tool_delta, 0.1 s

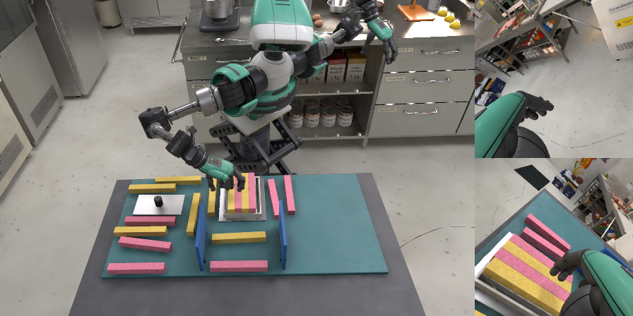R -78 839 810, 7 100 -3, 100 -7 -3, 67, tips 15 7 124, 24 89 125, 6 90 125, -10 40 66, -21 39 59. L 508 683 1340, 0 100 0, -66 0 75, 96, tips 15 12 123, 21 -106 124, 4 -106 125, -13 -107 122, -28 -104 102. Base. Camera 933, -3 66 75, 100 5 0

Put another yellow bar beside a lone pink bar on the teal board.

R481457490492501501477t500514500i500487500m500488500l501500500 L500500500 B500500500
